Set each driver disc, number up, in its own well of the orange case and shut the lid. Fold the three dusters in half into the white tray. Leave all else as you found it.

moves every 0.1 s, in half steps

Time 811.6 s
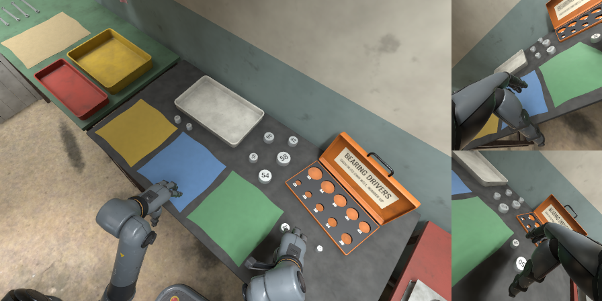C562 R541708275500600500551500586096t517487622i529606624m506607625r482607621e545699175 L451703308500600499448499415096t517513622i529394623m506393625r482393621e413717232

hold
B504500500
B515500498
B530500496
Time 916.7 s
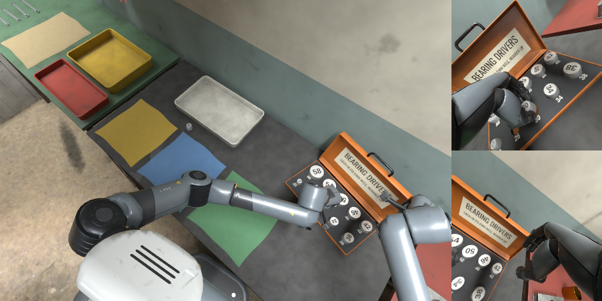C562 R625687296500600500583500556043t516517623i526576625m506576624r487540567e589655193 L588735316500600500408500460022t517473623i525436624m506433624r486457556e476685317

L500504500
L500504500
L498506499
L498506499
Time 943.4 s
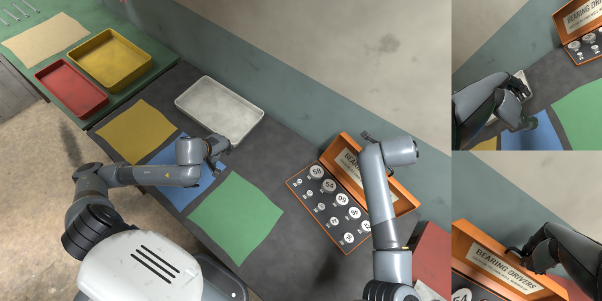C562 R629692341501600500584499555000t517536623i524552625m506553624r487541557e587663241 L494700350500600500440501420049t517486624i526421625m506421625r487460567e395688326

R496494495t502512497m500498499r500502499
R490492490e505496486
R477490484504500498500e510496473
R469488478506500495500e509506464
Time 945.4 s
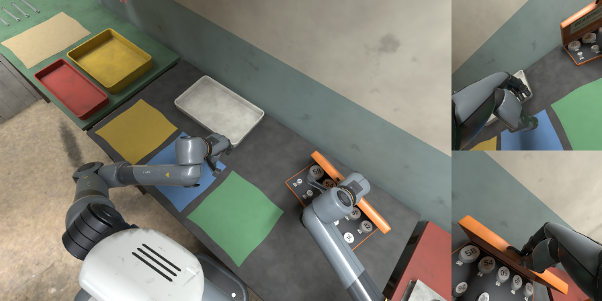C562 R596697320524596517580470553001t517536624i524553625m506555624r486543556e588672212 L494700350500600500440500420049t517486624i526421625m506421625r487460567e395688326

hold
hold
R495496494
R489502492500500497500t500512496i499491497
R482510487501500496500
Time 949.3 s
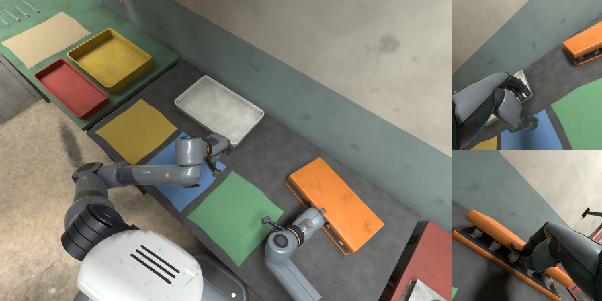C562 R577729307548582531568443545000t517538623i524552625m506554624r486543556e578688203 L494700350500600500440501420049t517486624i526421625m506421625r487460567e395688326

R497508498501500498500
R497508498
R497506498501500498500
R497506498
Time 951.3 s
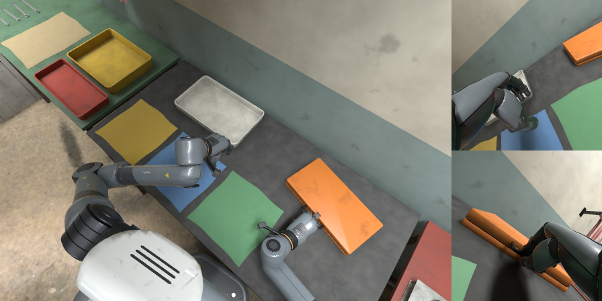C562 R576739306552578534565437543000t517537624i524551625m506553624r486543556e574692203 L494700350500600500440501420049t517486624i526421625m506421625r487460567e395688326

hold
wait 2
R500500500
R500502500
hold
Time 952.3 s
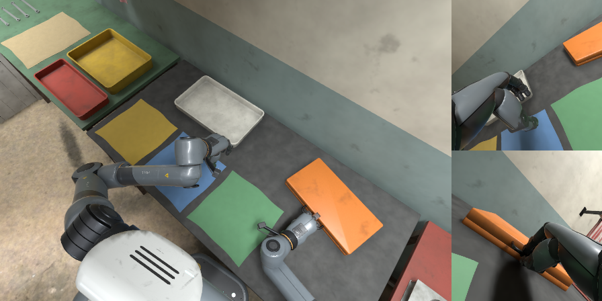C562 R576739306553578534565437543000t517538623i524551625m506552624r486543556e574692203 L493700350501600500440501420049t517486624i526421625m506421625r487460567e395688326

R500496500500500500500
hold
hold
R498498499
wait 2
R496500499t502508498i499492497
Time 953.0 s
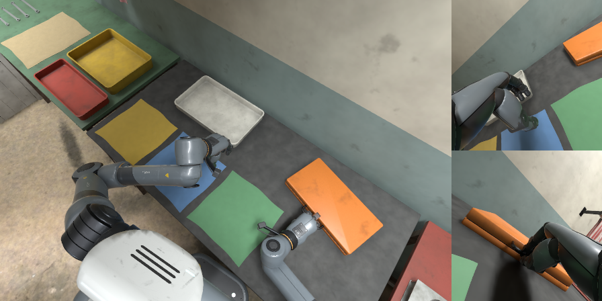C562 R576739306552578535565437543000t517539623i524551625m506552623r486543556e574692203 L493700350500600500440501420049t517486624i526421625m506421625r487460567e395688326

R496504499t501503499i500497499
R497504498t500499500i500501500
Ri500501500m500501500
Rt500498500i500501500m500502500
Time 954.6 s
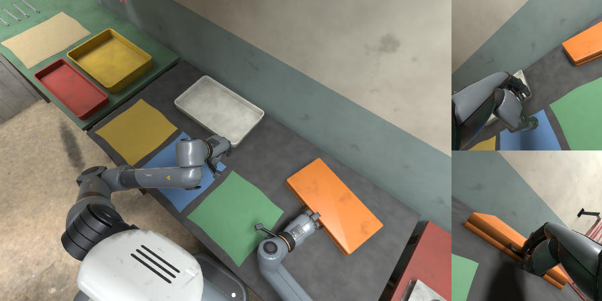C562 R573736304552578534565438543016t517532623i525562624m506567626r487541567e574692202 L494701348501600500440501420049t517486624i526421625m506421625r487460567e397692324

R481456486494494505500m500494499 L505506486e521526485
R484450488491494509500 L506506485500498500500e519524484
R485452494492494511500t500498500i500502500m500499500 L507506483e518520486
R482462497491490513500m500501500 L509506484e517518487
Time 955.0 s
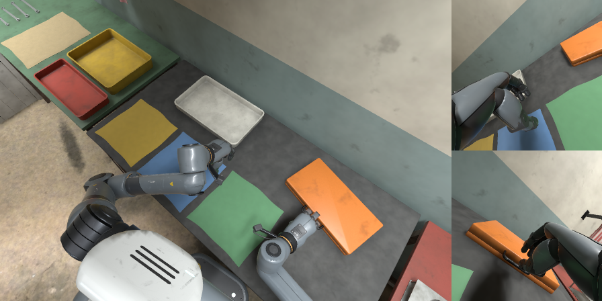C562 R568726302544584532567445550015t517531623i525562624m506562625r487541567e576688199 L496702345501600500441501419049t517486624i526421625m506421625r487460567e401697321

R480470500489490512500t500497500i500503500m500503500 L508506486500498500500t500499500e515518489
R476476502486490512500i500503500 L506506485e514514491
R473478503483488513500t500497500i500503500m500503500 L506506485i500501500e511512491
R470478503485488514500t500497500i500503500m500503500 L506506485e510510493
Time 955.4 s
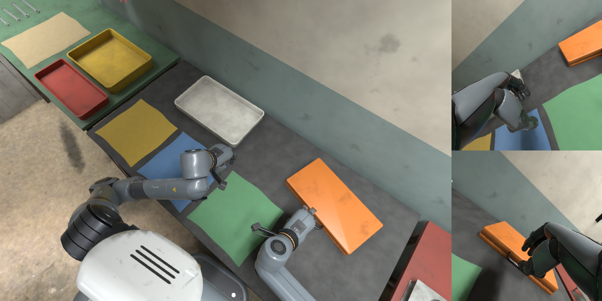C562 R562721303533591527567458561021t516528623i525566624m506566625r487541567e579685199 L497703342501600500442501418048t517485624i526421625m506421625r487460567e404700319

R469476505485488514500 L506508485500498500500e510508493
R468476507485488514500t500496500i500503500m500503500 L506506485e509508494
R468476507485488514500 L506506485m500501500e508506496
R469478505485488514500t500496500i500504500m500504500 L506506485499498502500e510504497
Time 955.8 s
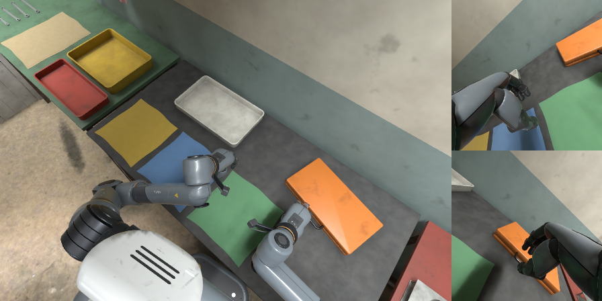C562 R555716304521596519565472571028t516524623i526569624m506569625r487541567e580685203 L498705338500600500443500418047t517485624i526422625m506421625r487460567e406702317

R469478505485488514500i500502500m500502500 L506506485e508504499
R468478507485490514500t500496500i500504500m500505500e479534522 L507506483
R468478507485490514500t500498500i500502500m500502500e447574519 L508506486t500499500i500501500
R469478505485488514500t500495500i500505500m500505500e433580521 L508506486500498500500
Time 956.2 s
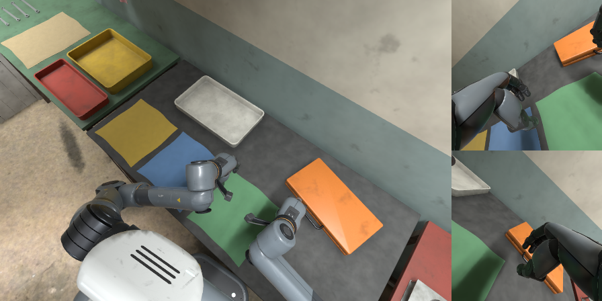C562 R547711305509599509560487579035t516521623i526572624m506573625r487541567e575692207 L500706335500600500444500417047t517485624i526422625m506422625r487460567e407703317

R470480503485488511500t500498500i500502500m500502500e442562529 L506506485
R475482504487490511500t500496500i500504500m500504500e461536533 L505504486
R479486505491494509500i500502500m500502500e478520531 L504504491
R486492502494496505500t501497500i500503500m500502500 L502504494
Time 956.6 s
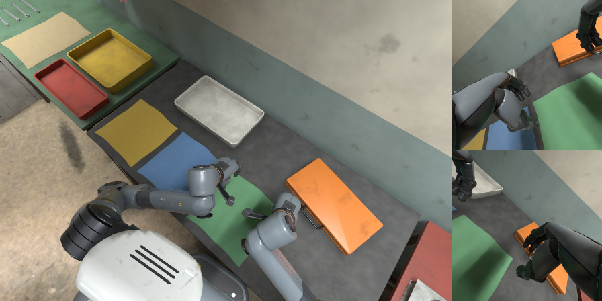C562 R542708305501600501556498583043t516517623i526576625m506577625r487541567e566701214 L501707332500600500445500417046t517485624i526422625m506422625r487460567e409703317

R492496501 L501502496
R497496500499498502500
R498498499
hold
R500500500
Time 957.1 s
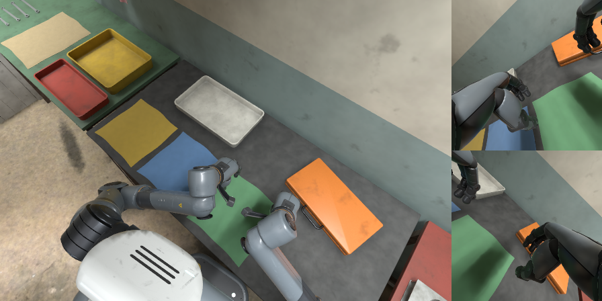C562 R541707305500600500555500584045t517516623i526578625m506577625r487541567e566702215 L501707332500600500445500417046t517485624i526422625m506422625r487460567e409703317

hold
hold
hold
R500502500
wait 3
B500500502
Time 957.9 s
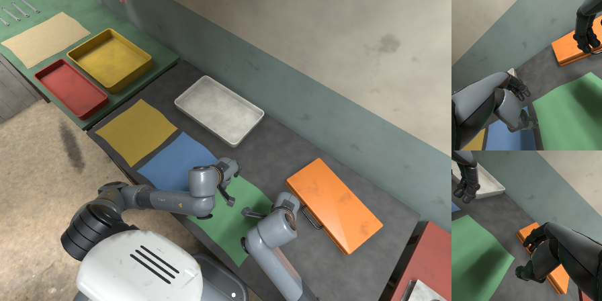C562 R541707306500600500555500584045t517516623i526578625m506577625r487541567e566702215 L501707332500600500445500417046t517485624i526422625m506422625r487460567e409703317

B500500506
B500500513
B500500521
R499500502 L499500502 B500500529
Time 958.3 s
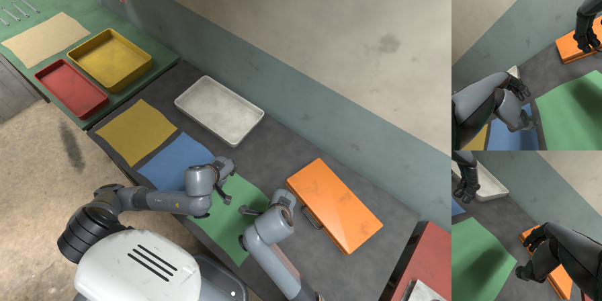C562 R538707309500600500551500586045t517516623i526578625m506577625r487541567e566702218 L497707333500600500448500414046t517485624i526422625m506422625r487460567e406703315

L499500502500498500500 B500500535
B500500540
B500500546
B500500552
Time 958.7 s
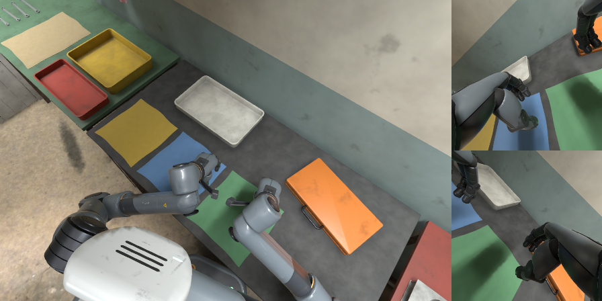C562 R527708318500600500539500592045t517516623i526578625m506577625r487541567e567702231 L483707337500600500461500408046t517485624i526422625m506422625r487460567e397703307

L498500499 B500500558
R497500500 B500500562
L497500500 B500500567
B500500571
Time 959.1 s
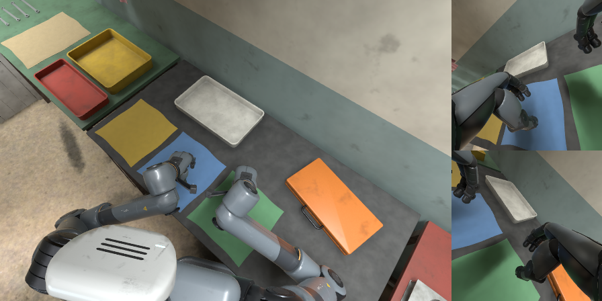C562 R509708329500600500521500598045t517516623i526578625m506577625r487541567e565702250 L462707339500600500479500402046t517485624i526422625m506422625r487460567e383703293

B500500575
B500500578
B500500581
B500500583
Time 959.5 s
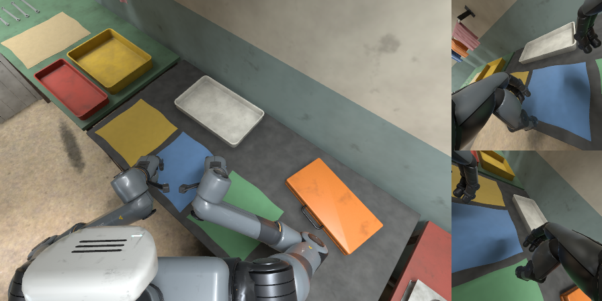C562 R485708337500600500497500600045t517516623i526578625m506577625r487541567e558702273 L437707335500600500503500400046t517485624i526422625m506422625r487460567e371703273

B500500584
B500500584
B500500584
B500500585
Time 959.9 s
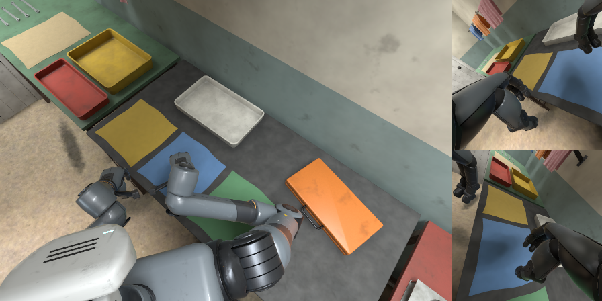C562 R457708339500600500472500596045t517516623i526578625m506577625r487541567e544702296 L411707325500600500528500404046t517485624i526422625m506422625r487460567e363703249

B500500584
B500500583
B500500580
B500500578
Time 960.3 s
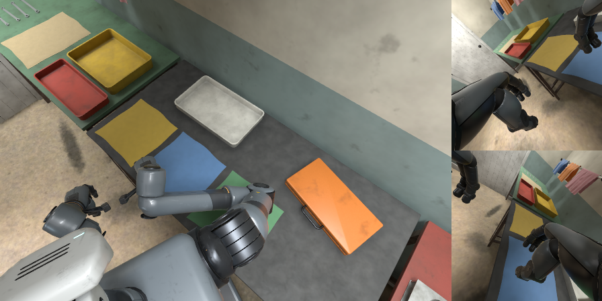C562 R431708334500600500449500586045t517516623i526578625m506577625r487541567e525702314 L390707310500600500550500414046t517485624i526422625m506422625r487460567e362703223

B500500574
B500500570
B500500566
B500500561
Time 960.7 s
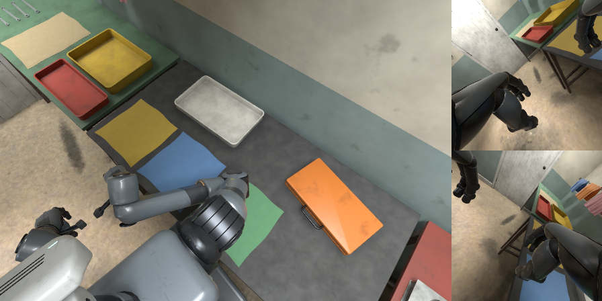C562 R410708325500600500433500574045t517516623i526578625m506577625r487541567e506702325 L375707292500600500567500426046t517485624i526422625m506422625r487460567e366703202

B500500556
B500500550
L502500501 B500500544
B500500538
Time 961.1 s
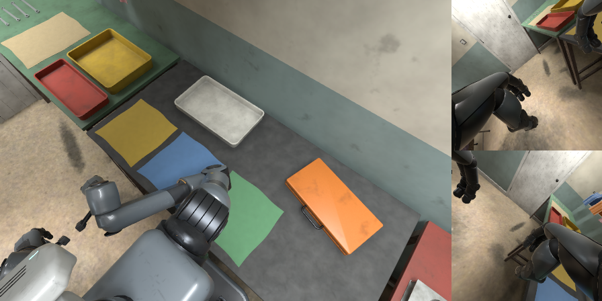C562 R397708316500600500422500563045t517516623i526578625m506577625r487541567e491702331 L367707279500600500578500437046t517485624i526422625m506422625r487460567e372703187

B500500531
R502500501 B500500525
B500500519
B500500512
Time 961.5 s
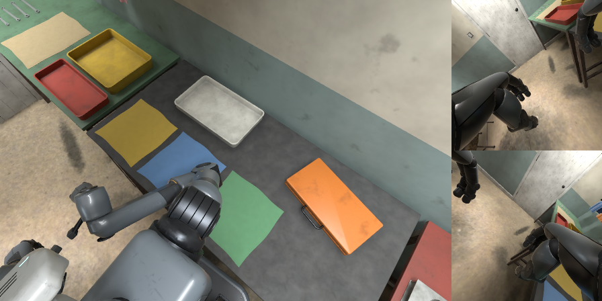C562 R391708311500600500418500557045t517516623i526578625m506577625r487541567e483702332 L364707272500600500582500443046t517485624i526422625m506422625r487460567e376703180

R502498501 L500500503
B504500501
B513500500
B524500499
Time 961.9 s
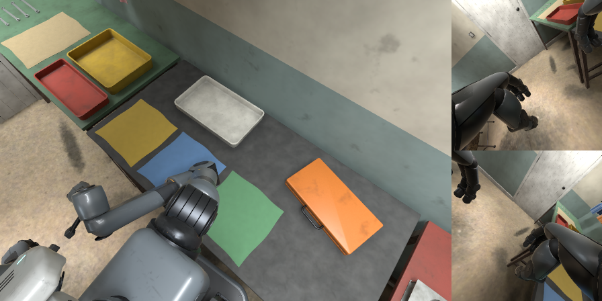C562 R389707312499600501418499557045t517516623i526578625m506577625r487541567e480702334 L361707273499600500582500443046t517485624i526422625m506422625r487460567e374703180

B533500499
B542500499
B550500499
B556500499
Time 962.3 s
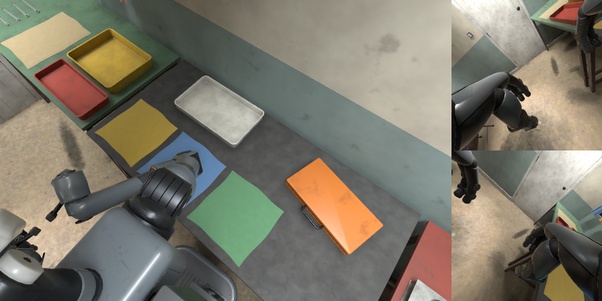C562 R372707324500600500418499557045t517516623i526578625m506577625r487541567e466702344 L345707285500600500582500443046t517485624i526422625m506422625r487460567e360703191

B561500500
B564500500
B567500500
R500500500 B568500499
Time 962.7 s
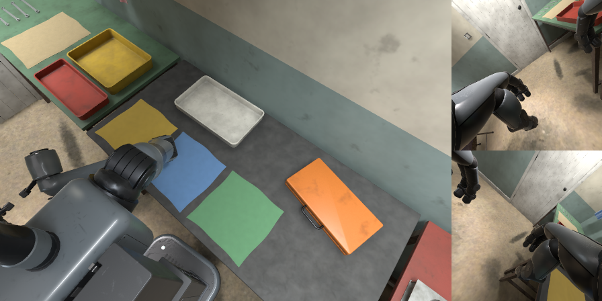C562 R349707341500600500418500557045t517516623i526578625m506577625r487541567e443702360 L321707301500600500582500443046t517485624i526422625m506422625r487460567e337703207

L500500500 B567500499
B563500500
B559500500
B553500500
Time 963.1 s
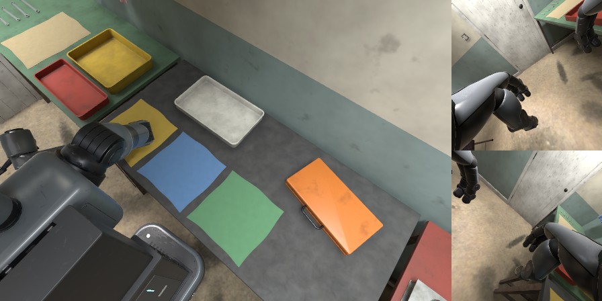C562 R326708357500600500418500557045t517516623i526578625m506577625r487541567e420702376 L299707317500600500582500443046t517485624i526422625m506422625r487460567e314703223

B545500500
B537500500
B529500500
B519500500
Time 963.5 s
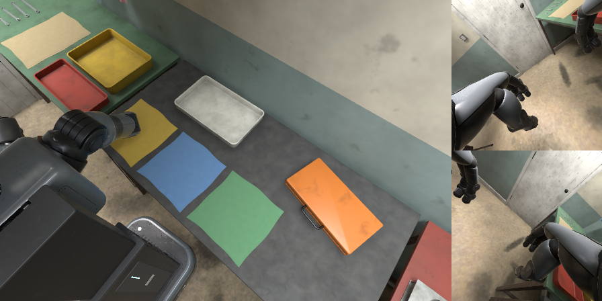C562 R314708365500600500418500557045t517516623i526578625m506577625r487541567e406702386 L286707326500600499582499443046t517485624i526422625m506422625r487460567e300703233

B509500500
B502500497
B499500493
B499500486
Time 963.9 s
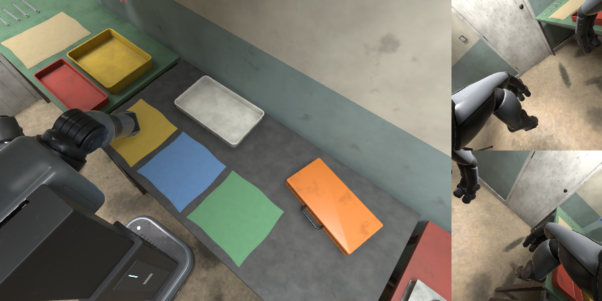C562 R315707366500600500419500558045t517516623i526578625m506577625r487541567e405702387 L287707327500600500581500442046t517485624i526422625m506422625r487460567e298703235

B500500478
B500500472
L500500503500502500500 B500500466
B500500461
